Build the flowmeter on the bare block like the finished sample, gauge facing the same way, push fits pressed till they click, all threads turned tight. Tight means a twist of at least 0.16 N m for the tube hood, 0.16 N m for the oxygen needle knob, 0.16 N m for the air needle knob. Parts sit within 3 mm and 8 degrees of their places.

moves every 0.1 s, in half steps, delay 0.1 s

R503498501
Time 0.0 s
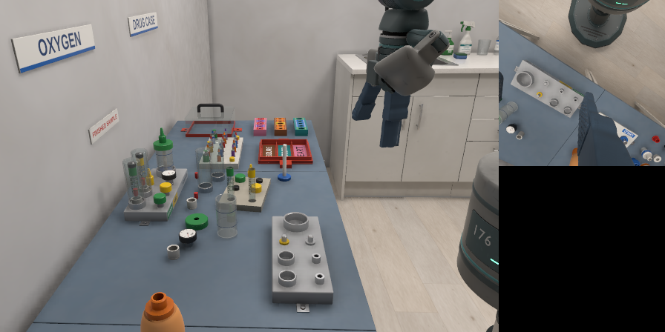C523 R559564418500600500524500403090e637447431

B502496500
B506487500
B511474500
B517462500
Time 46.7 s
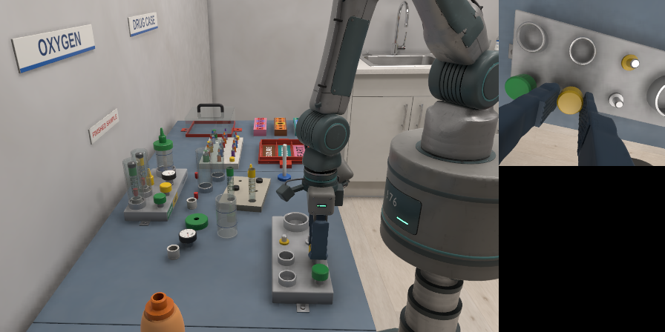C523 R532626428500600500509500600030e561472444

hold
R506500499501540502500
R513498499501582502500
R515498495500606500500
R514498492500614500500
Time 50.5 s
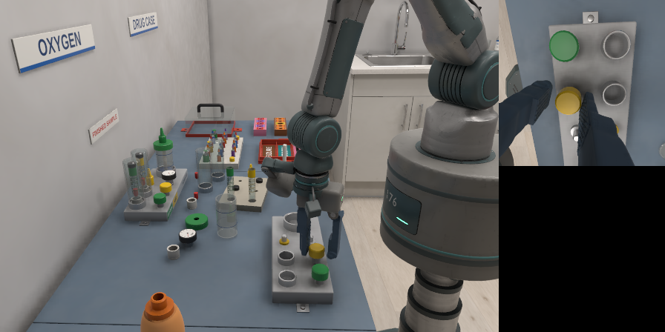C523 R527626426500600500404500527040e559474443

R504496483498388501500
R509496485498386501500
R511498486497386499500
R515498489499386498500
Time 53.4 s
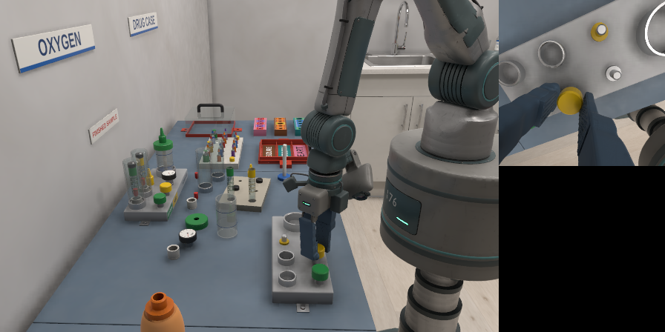C523 R534626427500600501573500568030e562472443

R509498490500610500500
R506498489500614500500
R503498488498614501500
R499498487498614501500
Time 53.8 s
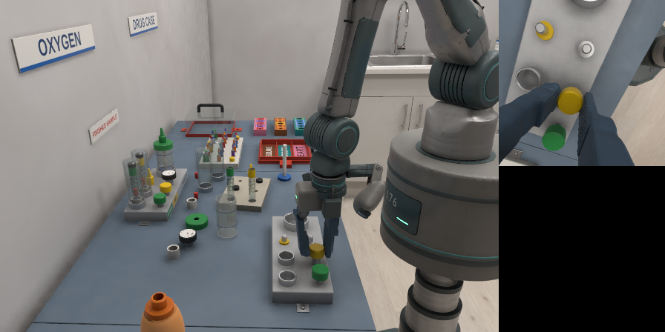C523 R535626424500600501600500496030e563472441

R497498488500614500500
R496498491500614500500
R492498492501614502500
R491498495501616502500
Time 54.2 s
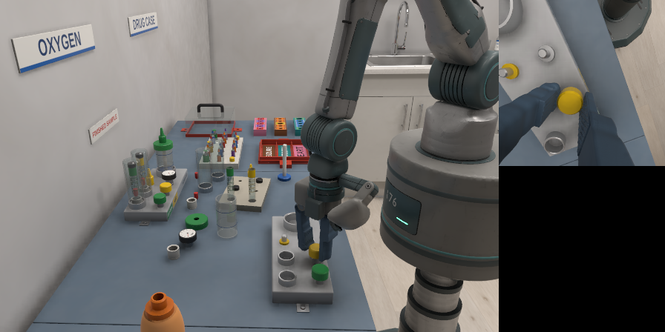C523 R534626421501600500565499424030e563473440

R490498498501616502500
R489498500501614502500
R488498503501614502500
R490498507501614502500
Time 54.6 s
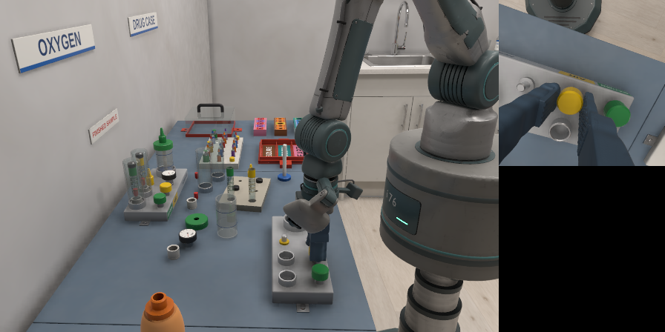C523 R531626421501600499488500401030e562473440

R491498508501616502500
R492498512503616501500
R495498513503614501500
R497498514503614501500
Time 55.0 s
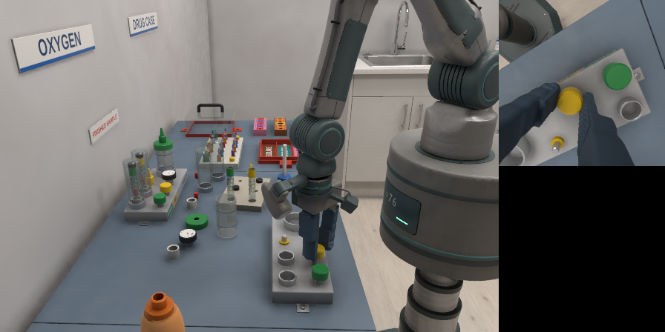C523 R528626422500600499418500442030e560474441

R500498515502614499500
R503498516502614499500
R505498515502614499500
R508498514502608499500
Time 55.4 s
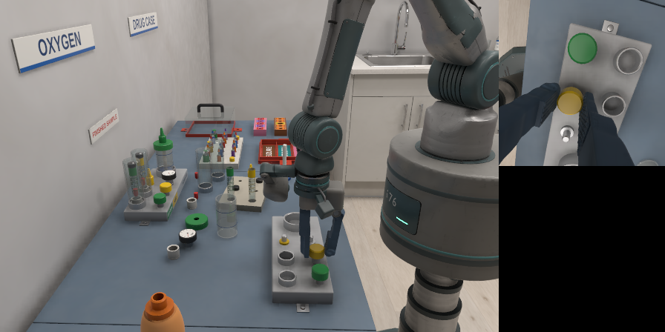C523 R528626425499600499402500521030e560474443

R509498511502594499500
R508498508502558499500
R504498505502522499500
R503498501
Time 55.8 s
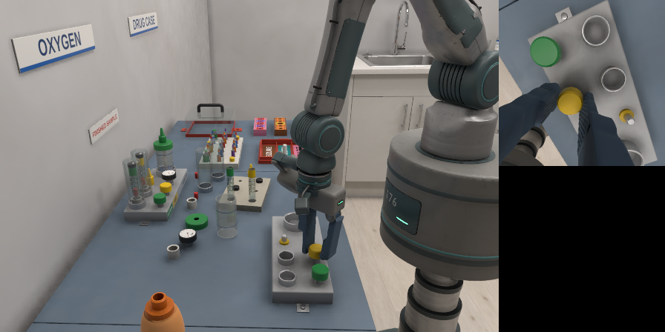C523 R529626427499600500428500569030e560473444

R503498501
R503498501500500500510
hold
hold
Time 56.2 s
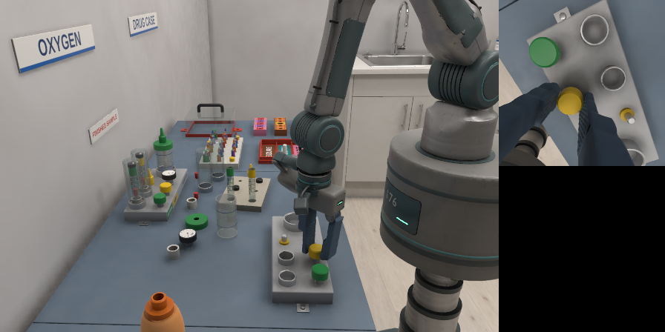C523 R529626427499600500428500569038e560473444

hold
R502498499500492500500
R497498497500458500500
R490498493500418500500
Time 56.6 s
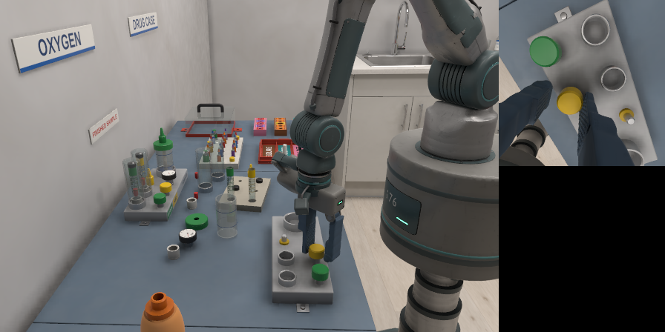C523 R529626427499600500425500566040e560473444

R490498487500396500500
R495498485500388500500
R502498484500386500500
R504498483497386499500
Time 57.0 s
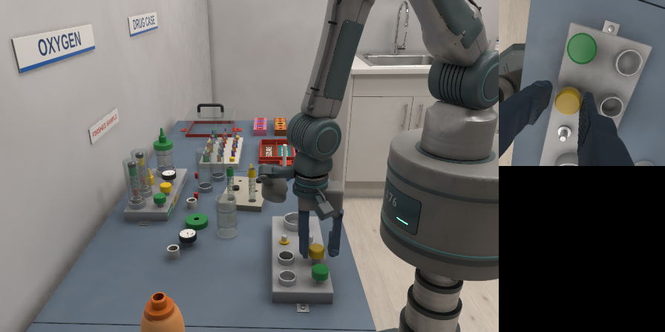C523 R527626424500600500400500497040e559474443

R508498483497388499500
R511498486500388500500
R515498489500386500500
R516496493498386501500
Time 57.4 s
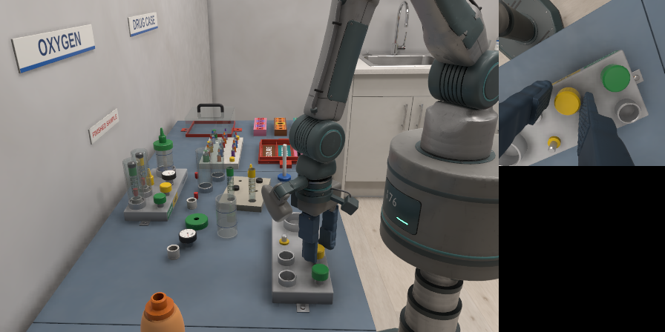C523 R529626421500600500434500425040e560474440

R518496496497388499500
R519498498499388498500
R520498502500386500500
R520498506500386500500
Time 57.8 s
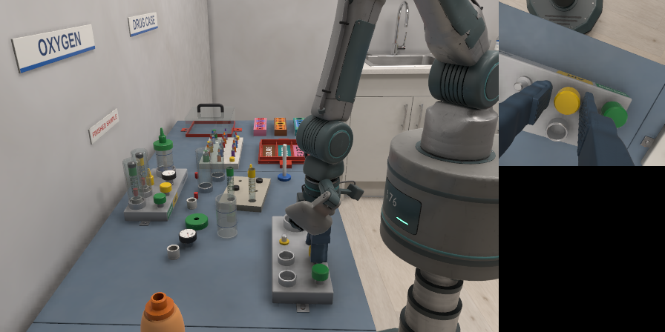C523 R532626420500600500510500401040e562474439

R518496512499388498500
R515498513499388498500
R514498516497388499500
R510498518498386501500
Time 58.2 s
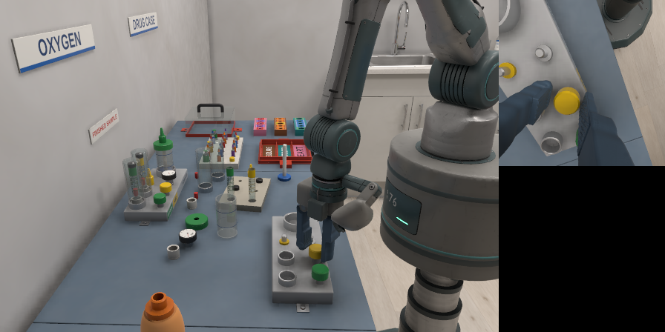C523 R535627422500600500580500440040e563473439

R506496519500386500500
R503498521500386500500
R500498520499388498500
R495498519500388500500
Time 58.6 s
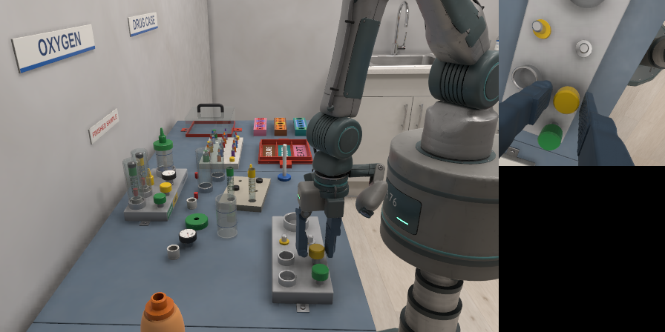C523 R536626425500600500598500518040e563472441

R491498515500394500500
R489498509500406500487
R491498504500442500500
R498498501500478500500
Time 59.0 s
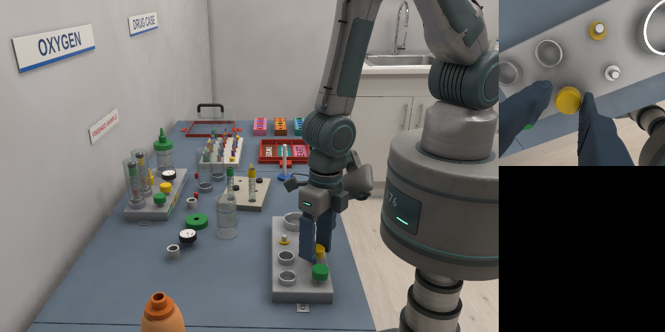C523 R534626428500600500563500578037e562472443

R503498503
hold
hold
R508498499500540500500
R510498493500580500500
